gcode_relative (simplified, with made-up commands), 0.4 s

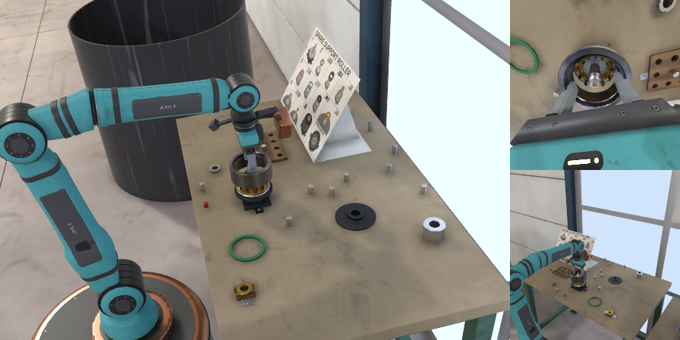R 506 34 128, 0 0 -100, 0 100 0, 67. Base. Camera 344 -1288 1063, 11 80 -59, 98 -20 -10

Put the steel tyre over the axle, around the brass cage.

G91 G1 X0.0 Y-0.1 Z-21.1 A0.0 B0.0 C0.0 S78.0
